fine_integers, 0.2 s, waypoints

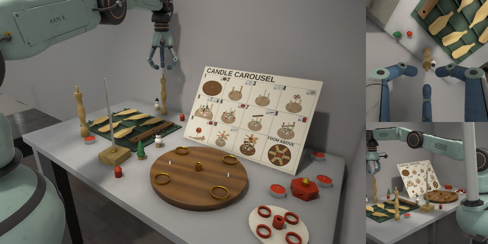R 671 148 212, 0 0 -100, -17 98 0, 38, tips 0 -29 133, 23 13 132, -23 13 132. Base. Camera -108 -474 399, 76 51 -40, 55 -83 1
67139,14752,21155,-2722,31289,-11,3806,0,-2858,13294,2276,1311,13247,-2275,1309,13249,0,0,0

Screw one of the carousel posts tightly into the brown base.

67149,14752,21189,-2723,31282,-8,3823,0,-2814,13306,2310,1319,13262,-2309,1317,13264,-13,-8,0
